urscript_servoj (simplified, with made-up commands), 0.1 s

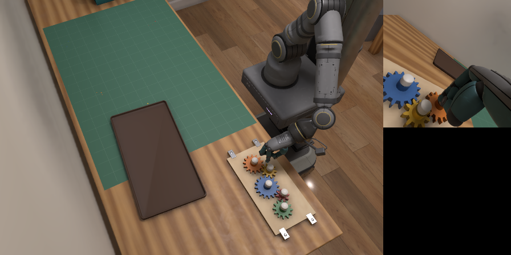R joints -86 19 -20 114 120 -55 -53, 352 325 72, 28 3 -96, 91 -31 26, 0, tips 18 36 68, 15 38 104, 5 36 63. Torso joints 446. Base. Camera 784 670 1010, -24 -50 -83, -89 45 -1
servoj([-1.4927, 0.3281, -0.3446, 1.9892, 2.0970, -0.9549, -0.9218])
rq_move(255)
set_thumb([0.018, 0.036, 0.068])
set_index([0.015, 0.038, 0.104])
set_middle([0.005, 0.036, 0.063])
set_torso([0.446])
set_base([0.000, 0.000, 0.0000])

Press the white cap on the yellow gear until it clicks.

servoj([-1.5096, 0.3812, -0.3201, 1.9366, 2.1269, -0.9811, -0.9079])
set_thumb([0.018, 0.037, 0.068])
set_index([0.014, 0.040, 0.105])
set_middle([0.006, 0.036, 0.063])
set_base([0.000, 0.000, 0.0001])
